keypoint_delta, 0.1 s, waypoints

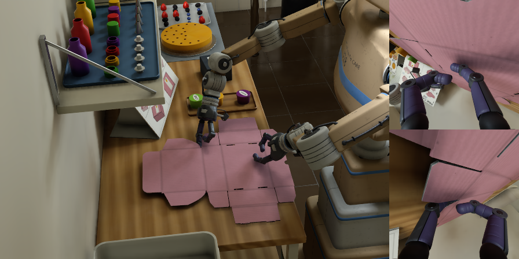R -46 1218 1572, -25 75 -62, 50 -45 -74, 0, tips 0 0 146, 0 12 108. L 142 1203 1491, -57 67 47, -15 48 -86, 0, tips 0 0 146, 0 -12 108. Base. Camera 1237, -3 59 81, 100 6 0

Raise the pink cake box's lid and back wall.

R500499500500502500500502500t500500500i500501501 L474522504492488510498490510t500499499i500500500 B500500500
